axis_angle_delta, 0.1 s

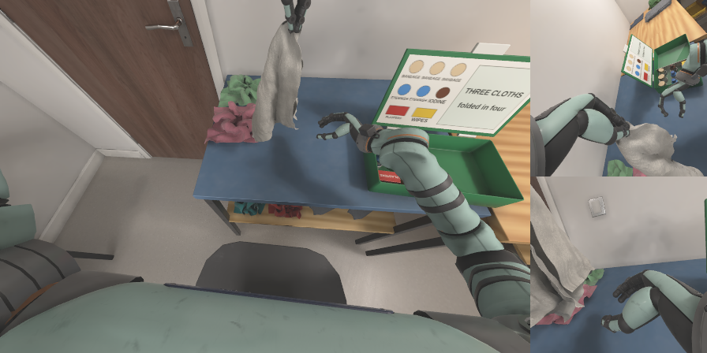R 497 -112 959, 15 82 -56, 99 -17 2, 33, tips 13 17 105, 18 62 105, 4 63 105. L 517 -4 1191, 0 0 -100, -65 76 0, 0, tips 14 -36 104, 18 -42 106, 3 -39 105. Base. Head 6 54. Camera 133 6 1341, 46 6 -88, 10 -99 -1

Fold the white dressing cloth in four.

right position: 0.3 0.4 0.1; rotation: 0.76 0.29 -0.58 2.6; gripper: 3.4; thumb: 0.0 0.0 0.0; index: 0.0 0.0 0.0; middle: 0.0 0.0 0.0
left position: 0.1 -0.1 0.1; rotation: 0.03 0.06 1.00 1.0; thumb: 0.2 -2.6 -1.3; index: -0.3 2.0 -1.0; middle: 0.2 0.8 -0.5
base: 0.0 0.0 0.0
